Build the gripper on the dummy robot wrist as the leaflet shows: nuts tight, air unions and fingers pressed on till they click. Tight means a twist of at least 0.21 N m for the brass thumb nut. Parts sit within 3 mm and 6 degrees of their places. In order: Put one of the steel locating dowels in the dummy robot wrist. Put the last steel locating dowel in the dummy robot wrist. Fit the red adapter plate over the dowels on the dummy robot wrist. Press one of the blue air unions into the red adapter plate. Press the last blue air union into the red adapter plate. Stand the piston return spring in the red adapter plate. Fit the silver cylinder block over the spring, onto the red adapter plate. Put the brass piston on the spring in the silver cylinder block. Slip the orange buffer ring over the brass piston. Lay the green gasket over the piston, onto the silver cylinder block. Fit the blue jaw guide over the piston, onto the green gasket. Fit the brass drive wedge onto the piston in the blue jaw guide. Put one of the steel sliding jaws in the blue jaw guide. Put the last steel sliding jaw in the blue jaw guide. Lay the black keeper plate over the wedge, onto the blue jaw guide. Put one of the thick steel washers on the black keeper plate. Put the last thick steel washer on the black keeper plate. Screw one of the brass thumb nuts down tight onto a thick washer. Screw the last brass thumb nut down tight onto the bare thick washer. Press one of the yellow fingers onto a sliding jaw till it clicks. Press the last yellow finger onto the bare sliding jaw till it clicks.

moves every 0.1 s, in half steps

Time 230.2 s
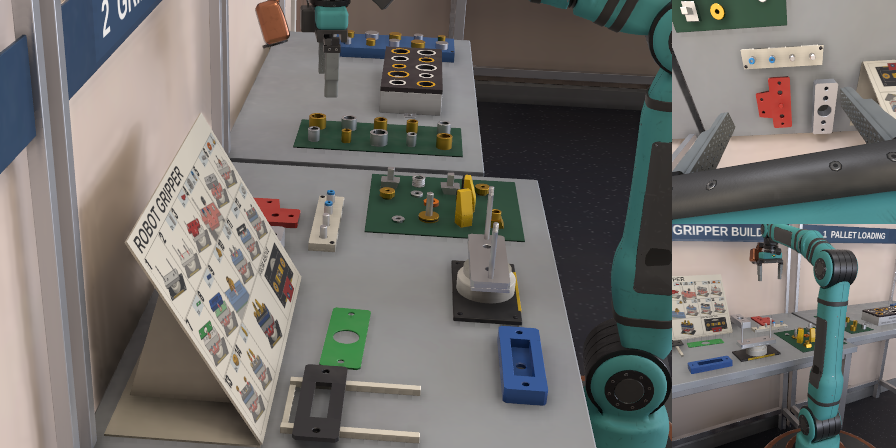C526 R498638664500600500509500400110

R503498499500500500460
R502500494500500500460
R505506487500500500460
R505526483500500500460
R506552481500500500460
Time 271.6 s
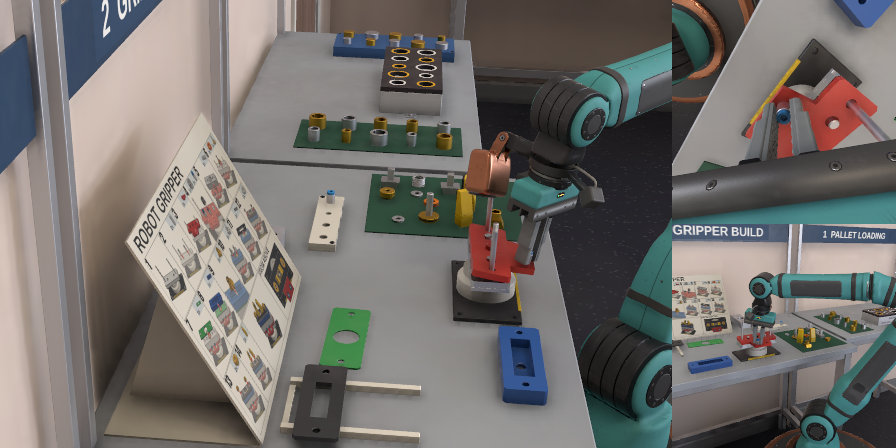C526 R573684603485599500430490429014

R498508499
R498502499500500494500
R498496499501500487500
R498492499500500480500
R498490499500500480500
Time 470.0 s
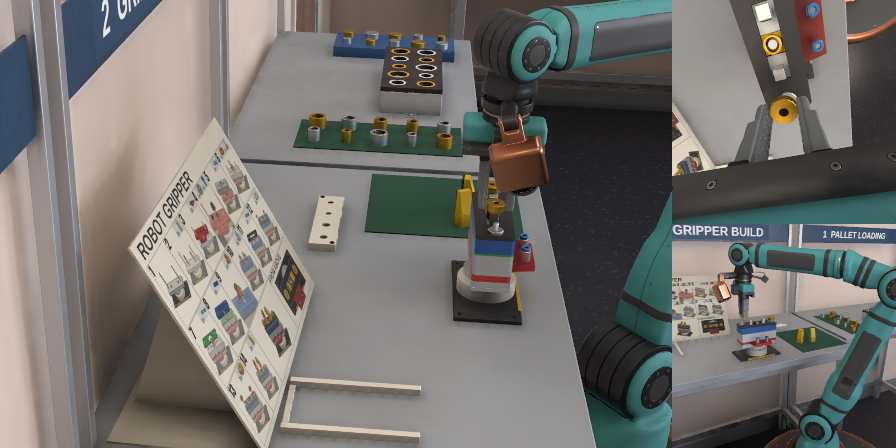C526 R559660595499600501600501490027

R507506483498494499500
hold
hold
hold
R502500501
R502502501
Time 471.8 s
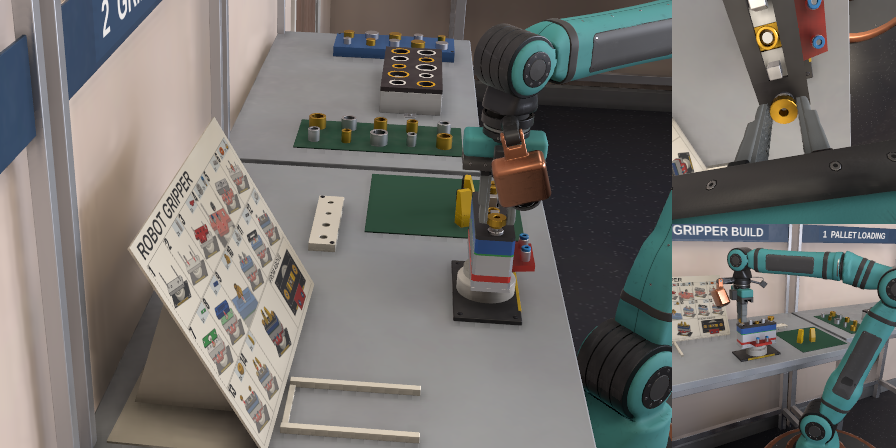C526 R559664593500600500600500492027

R502502501500584500500
R502502501500620500500
R502502501500632500500
R502502501500636500500
R502502501500638500500
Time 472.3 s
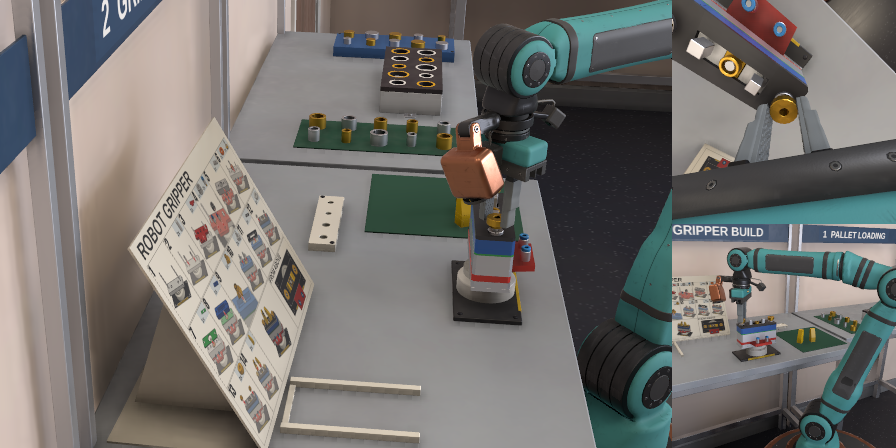C526 R559664593500600500564500423027

R502502501500638500500
R502502501500638500500
R502502501500638500500
R502502501500638500500
R502502501500638500500
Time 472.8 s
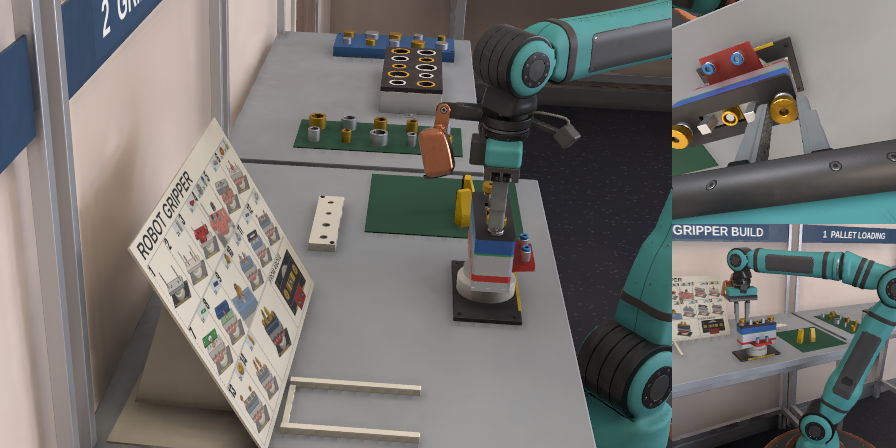C526 R559664594500600500475500403027

R503502499500638500500
R503502499499638502500
R503502499499638502500
R503502499499638502500
R503502499500638500500
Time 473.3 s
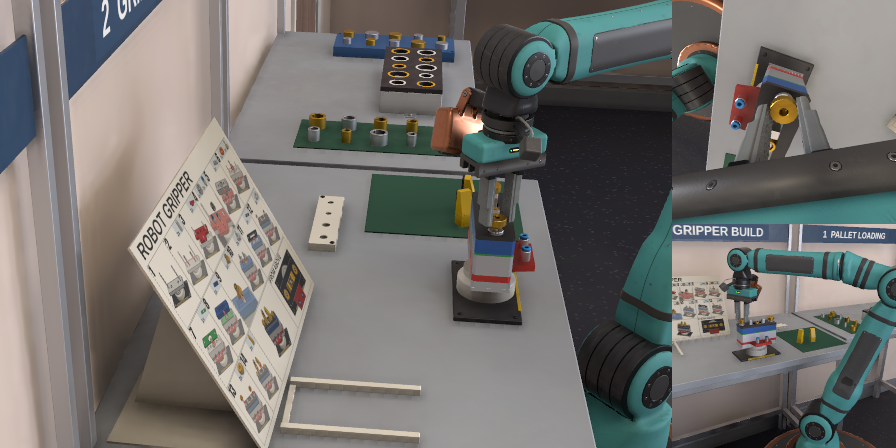C526 R559664594500600500407500464027

R503500499500638500500
R503500499500638500500
R503500499500638500500
R503500499500630500500
R503500499500594500500
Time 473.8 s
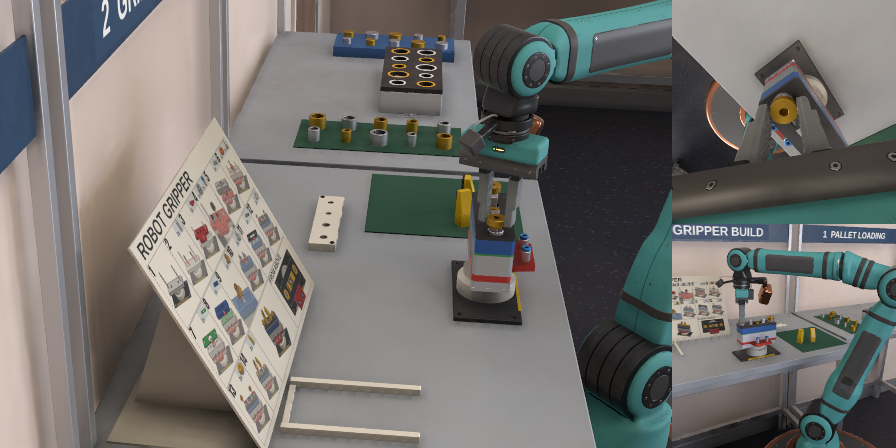C526 R559664594500600500415500553027

R502500501500554500500
hold
hold
hold
hold
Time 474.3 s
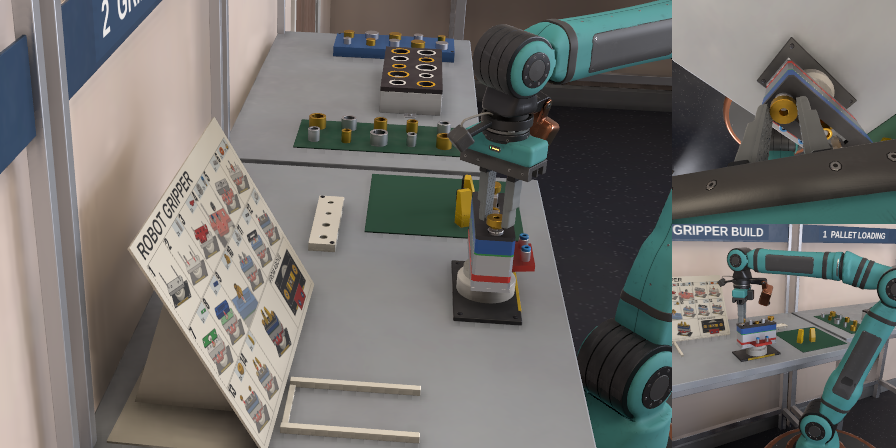C526 R559664594500600500425500566027

R503500499500500500510
R503500499500500500506
hold
hold
R500500500500490500500
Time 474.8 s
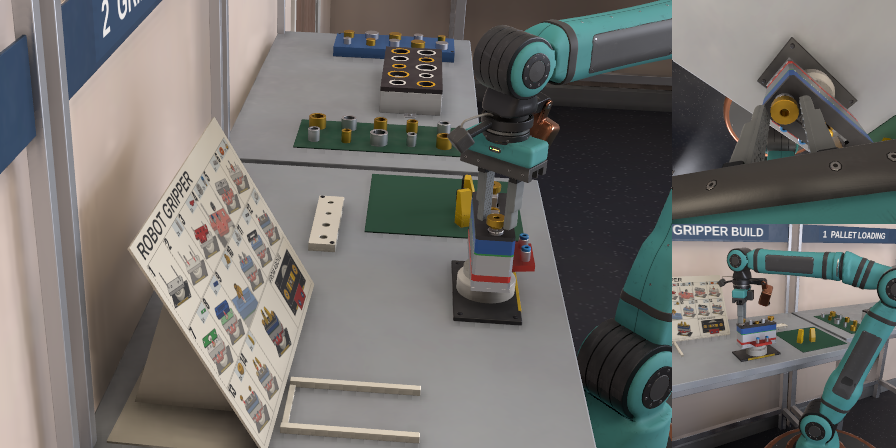C526 R559664593500600500425500566033

R502500501500476500500
R502500501500446500500
R502500501500410500500
R502498501500380500500
R502498501500364500500
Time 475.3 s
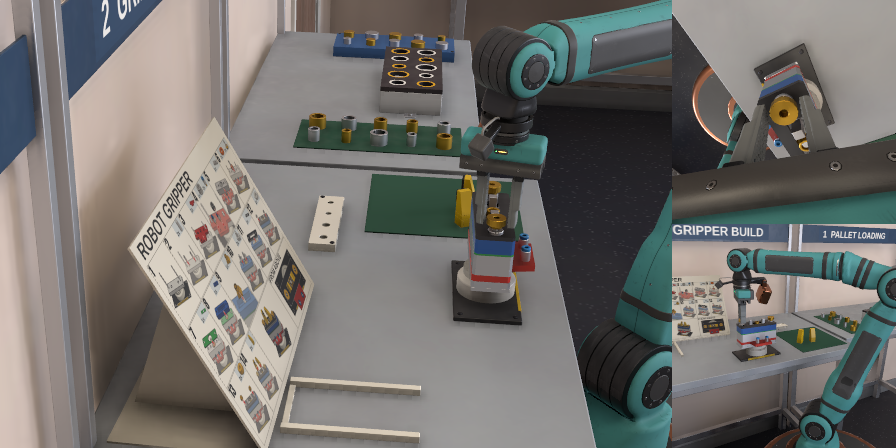C526 R559665594500600500402500521033

R502498501499358502500
R502498501499354502500
R502498501500354500500
R502498501500354500500
R503500499500354500500
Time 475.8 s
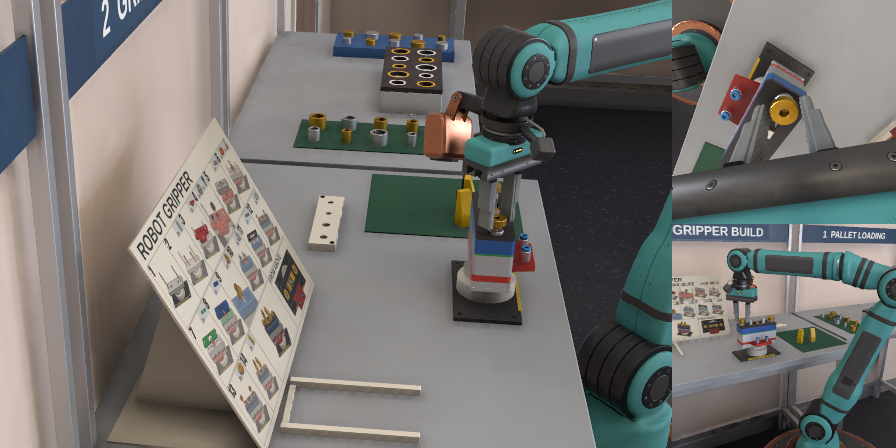C526 R559665594500600500429500429033

R503500499500354500500
R502498501500354500500
R502498501500356500500
R502498501498356499500
R502498501498356499500
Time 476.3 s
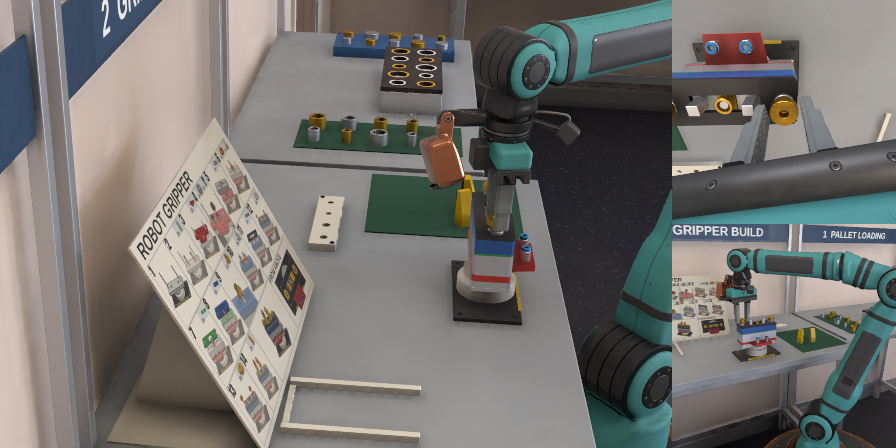C526 R559665594500600500522500402033

R502498501498354499500
R502498501500354500500
R502498501500354500500
R502498501500356500500
R500498500500356500500
